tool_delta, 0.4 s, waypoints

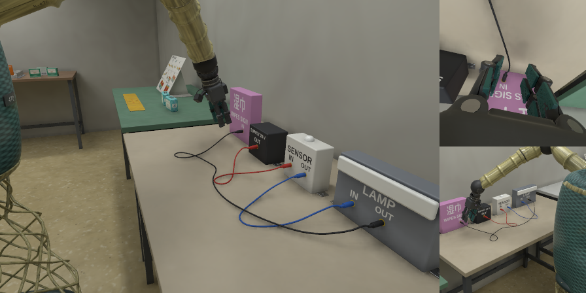R 9 293 1104, 26 94 24, -38 -13 92, 44. Base. Camera 400, 0 35 94, 100 0 0

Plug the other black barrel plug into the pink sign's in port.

R563511416491491501567 B500500500
